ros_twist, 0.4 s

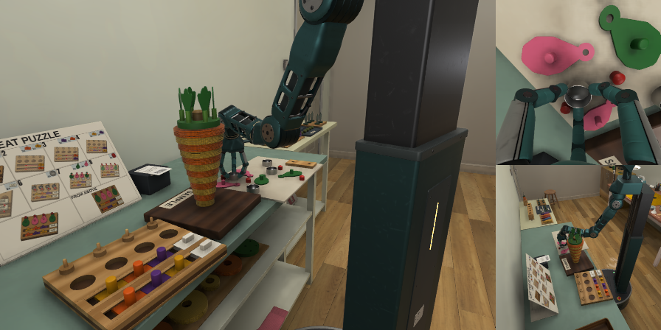R 555 -89 792, 0 0 -100, -75 66 0, 38, tips 0 -28 152, 23 13 152, -23 13 152. Base. Camera -342 604 1185, 72 -62 -30, -66 -75 -3

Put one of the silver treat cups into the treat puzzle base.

twist: {linear: {x: -0.031, y: 0.009, z: 0.111}, angular: {x: 0.00, y: 0.00, z: 0.04}}
gripper: {position: 0.023}
thumb: {thumb_x: 0.000, thumb_y: 0.003, thumb_z: -0.001}
index: {index_x: -0.004, index_y: -0.003, index_z: -0.002}
middle: {middle_x: 0.003, middle_y: -0.003, middle_z: -0.002}
cmd_vel: {linear: {x: 0.000, y: 0.000}, angular: {z: 0.000}}
